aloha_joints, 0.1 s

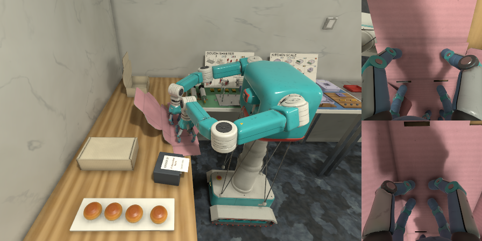R joints 81 15 -66 58 76 -89 -86, 539 -24 15, 0 0 -100, -80 61 0, 35, tips 0 -24 123, 24 0 123, 0 24 123, -25 0 123. L joints 76 39 -70 94 79 -87 -57, 479 126 23, 4 0 -100, 59 81 2, 87, tips 0 50 123, 51 0 123, 0 -50 123, -50 0 123. Torso joints 369. Base. Camera 500 903 692, 1 -81 -59, -100 -3 3
[1.327, 0.686, -1.225, 1.647, 1.382, -1.524, -0.996, 0.69, 0.000, 0.050, 0.123, 0.051, 0.000, 0.123, 0.000, -0.050, 0.123, -0.050, 0.000, 0.123, 1.422, 0.255, -1.156, 1.005, 1.328, -1.556, -1.498, 0.28, 0.000, -0.024, 0.123, 0.024, 0.000, 0.123, 0.000, 0.024, 0.123, -0.025, 0.000, 0.123, 0.369, 0.000, 0.000, 0.000]

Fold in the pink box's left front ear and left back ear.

[1.281, 0.819, -1.203, 1.708, 1.394, -1.511, -1.072, 0.70, 0.000, 0.050, 0.123, 0.051, 0.000, 0.124, 0.000, -0.050, 0.123, -0.050, 0.000, 0.123, 1.406, 0.249, -1.168, 0.994, 1.319, -1.542, -1.506, 0.31, 0.000, -0.024, 0.123, 0.024, 0.000, 0.124, 0.000, 0.028, 0.125, -0.025, 0.000, 0.123, 0.369, 0.000, 0.000, 0.000]
